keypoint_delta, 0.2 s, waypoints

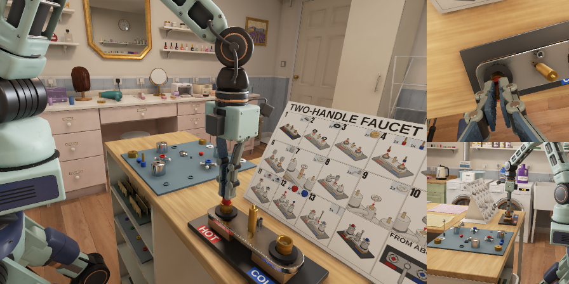R 39 256 463, 1 100 0, 64 -1 -77, 6. Base. Camera 362, 1 31 95, 100 -3 0

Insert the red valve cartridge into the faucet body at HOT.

R501511500502501495494501505 B500500500
